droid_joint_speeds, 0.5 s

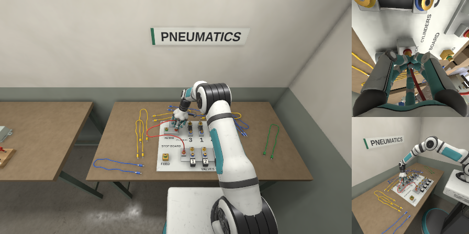R joints -10 62 73 21 59 -133, 630 183 92, -26 27 -93, -59 72 37, 7, tips 0 -13 142, 10 -4 144, 6 9 143, -7 9 144, -12 -3 144. Torso joints 842. Base. Camera 22 189 933, 64 0 -77, 0 -100 0

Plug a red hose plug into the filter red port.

[-0.05, -0.09, 0.14, -0.08, -0.18, 0.06, 0.79, 0.000, 0.017, -0.020, -0.020, 0.006, -0.038, -0.012, -0.016, -0.034, 0.012, -0.016, -0.036, 0.018, 0.005, -0.038, 0.000, 0.000, 0.000, 0.000]
